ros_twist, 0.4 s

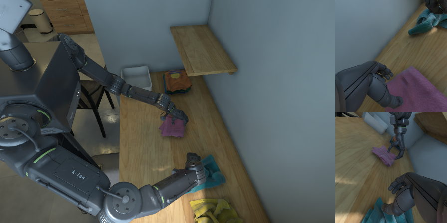R 569 -181 72, 0 0 -100, 28 96 0, 34, tips 13 16 104, 18 63 105, 3 63 105, -10 63 102, -23 64 92. L 569 77 49, 0 0 -100, -98 20 0, 52, tips 12 -7 104, 18 -72 106, 4 -72 105, -11 -72 102, -23 -74 92. Base. Camera 417 -461 864, 9 62 -78, 99 -13 2

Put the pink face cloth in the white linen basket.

right_twist: {linear: {x: 0.000, y: 0.000, z: 0.000}, angular: {x: 0.00, y: 0.00, z: 0.00}}
right_gripper: {position: 0.033}
right_thumb: {thumb_x: 0.000, thumb_y: 0.000, thumb_z: 0.000}
right_index: {index_x: 0.000, index_y: 0.000, index_z: 0.000}
right_middle: {middle_x: 0.000, middle_y: 0.000, middle_z: 0.000}
right_ring: {ring_x: 0.000, ring_y: 0.000, ring_z: 0.000}
right_little: {little_x: 0.000, little_y: 0.000, little_z: 0.000}
left_twist: {linear: {x: -0.006, y: 0.002, z: -0.056}, angular: {x: 0.00, y: 0.00, z: 0.02}}
left_gripper: {position: 0.052}
left_thumb: {thumb_x: 0.000, thumb_y: 0.000, thumb_z: 0.000}
left_index: {index_x: 0.000, index_y: 0.000, index_z: 0.000}
left_middle: {middle_x: 0.000, middle_y: 0.000, middle_z: 0.000}
left_ring: {ring_x: 0.000, ring_y: 0.000, ring_z: 0.000}
left_little: {little_x: 0.000, little_y: 0.000, little_z: 0.000}
cmd_vel: {linear: {x: 0.000, y: 0.000}, angular: {z: 0.000}}
